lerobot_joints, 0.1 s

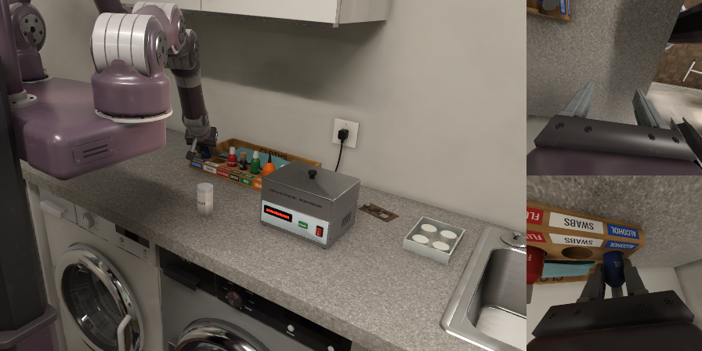R joints -31 83 15 49 0 -13 0, 612 142 67, 61 36 -71, -51 86 0, 34. L joints 17 11 47 90 0 33 73, 403 294 255, 0 0 -100, -100 1 0, 70. Torso joints 962. Base. Camera -423 -793 579, 76 51 -40, 57 -82 5
{"right_j1.pos": -31.0, "right_j2.pos": 83.2, "right_j3.pos": 15.3, "right_j4.pos": 49.3, "right_j5.pos": 0.1, "right_j6.pos": -13.1, "right_j7.pos": 0.1, "right_grip.pos": 37, "left_j1.pos": 17.0, "left_j2.pos": 10.6, "left_j3.pos": 46.6, "left_j4.pos": 90.2, "left_j5.pos": -0.1, "left_j6.pos": 32.8, "left_j7.pos": 72.7, "left_grip.pos": 75, "t1.pos": 962.3, "forward.pos": 0.0, "left.pos": 0.0, "turn_left.pos": 0.0}

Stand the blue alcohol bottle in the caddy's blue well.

{"right_j1.pos": -30.9, "right_j2.pos": 84.5, "right_j3.pos": 14.9, "right_j4.pos": 48.2, "right_j5.pos": 0.1, "right_j6.pos": -12.9, "right_j7.pos": 0.0, "right_grip.pos": 34, "left_j1.pos": 17.0, "left_j2.pos": 10.6, "left_j3.pos": 46.6, "left_j4.pos": 90.2, "left_j5.pos": -0.1, "left_j6.pos": 32.8, "left_j7.pos": 72.7, "left_grip.pos": 75, "t1.pos": 962.3, "forward.pos": 0.0, "left.pos": -0.2, "turn_left.pos": 0.0}
